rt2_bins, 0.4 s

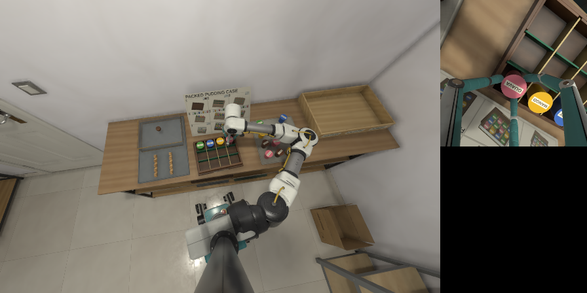R 501 -227 67, 0 0 -100, 7 100 0, 45, tips 0 -29 199, 26 14 199, -24 15 199. Base. Camera 100 -27 980, 37 -12 -92, -32 -95 0

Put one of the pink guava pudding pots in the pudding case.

0 128 127 143 128 128 128 180 128 125 128 131 129 127 125 129 128 128 128 128
